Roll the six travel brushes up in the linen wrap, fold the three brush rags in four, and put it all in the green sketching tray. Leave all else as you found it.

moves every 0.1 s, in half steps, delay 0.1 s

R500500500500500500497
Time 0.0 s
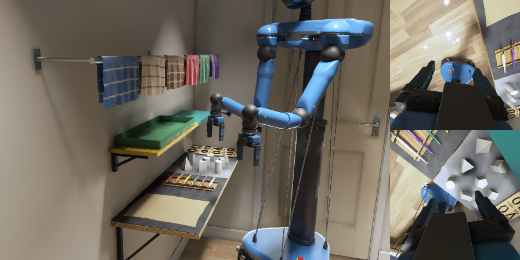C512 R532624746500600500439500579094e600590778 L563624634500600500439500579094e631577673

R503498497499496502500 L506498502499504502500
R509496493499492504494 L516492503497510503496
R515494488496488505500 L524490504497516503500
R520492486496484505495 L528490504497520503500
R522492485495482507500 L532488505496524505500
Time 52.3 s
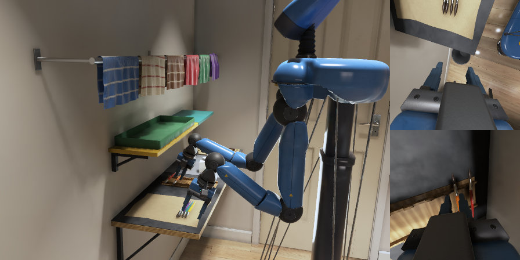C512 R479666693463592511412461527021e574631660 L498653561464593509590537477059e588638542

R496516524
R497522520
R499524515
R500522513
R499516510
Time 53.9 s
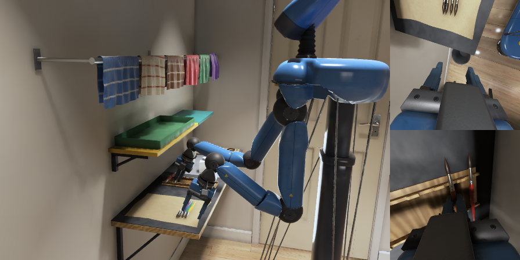C512 R478673701463592511412461527011e573629663 L498653561464593509590537477059e588638542

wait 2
R502492501
R503484499
R503480499
R503480497
R506484489499500497500
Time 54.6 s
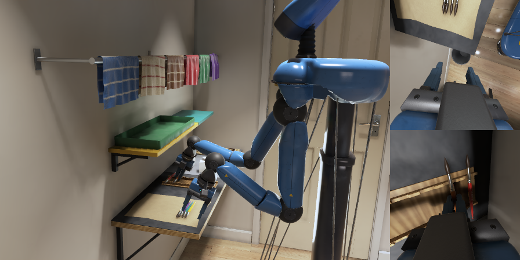C512 R478670701463592511412461527011e573629663 L498653561464593509590537477059e588638542

R510492478498500493500
R514494460496500486500
R518494443496498482500
R523496430495498479500
R526496422493498478500
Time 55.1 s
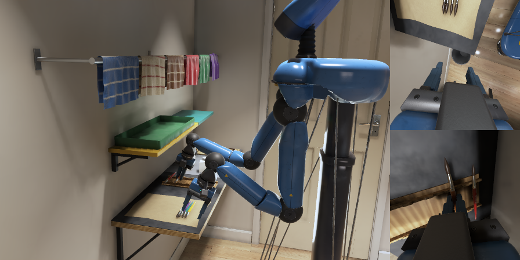C512 R481668692471595509409470527011e572629661 L498653561464593509590537477059e588638542

R523496417493498478500
R522498414493498478500
R515494416495500485500
R508492418496500492500
R505492419
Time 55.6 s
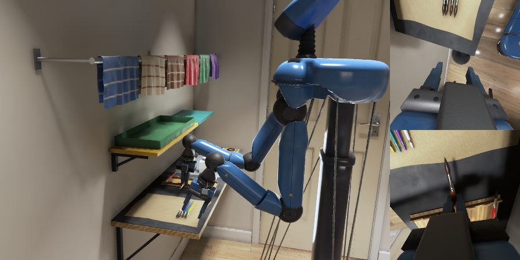C512 R489668671490599503404490527010e570630654 L498653562464593509590537476059e588638542

R505496421
R507502422
R506502424
R506500424
R505500421
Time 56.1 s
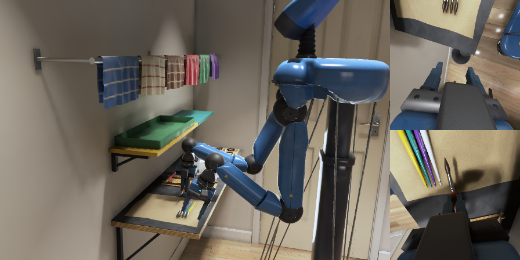C512 R490667648491600503404491527010e572630647 L498653561464593509590537477059e588638542

R502500422
R502500424
R500500434
R499498444
R499498455
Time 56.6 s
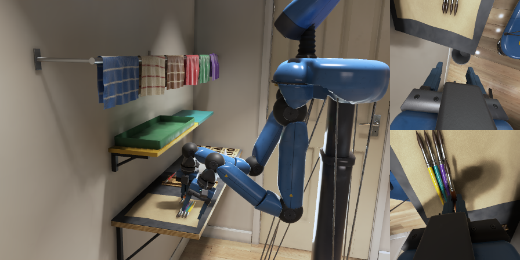C512 R491667627491600503404491527010e571630640 L498653561464593509590537477059e588638542

R498500465
R496504475
R496510482
R496516488
R497518490
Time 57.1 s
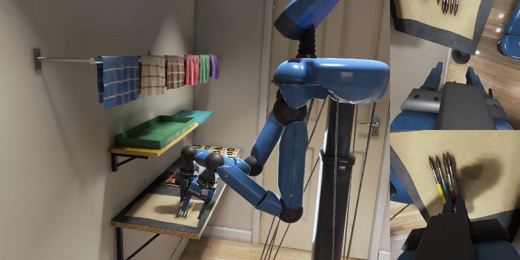C512 R490668618492600503404491527010e570629637 L498653561464593509590537477059e588638542

R499518491
R498514493
R499508497
hold
hold
